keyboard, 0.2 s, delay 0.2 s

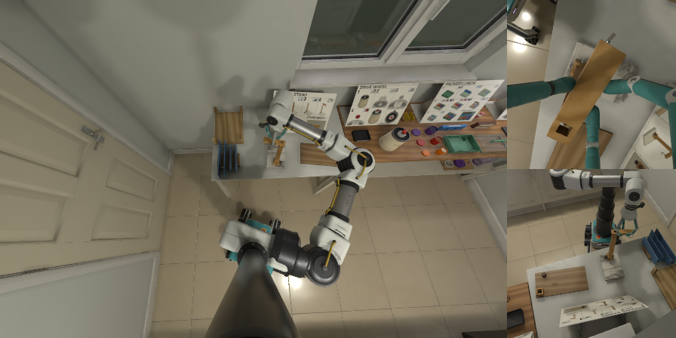R 111 829 495, -1 100 0, 22 0 97, 29, tips 0 -26 199, 16 10 198, -15 10 198. Base. Camera 1138, 0 93 36, 100 0 0

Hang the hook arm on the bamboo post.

> d5 w6 e8 x15
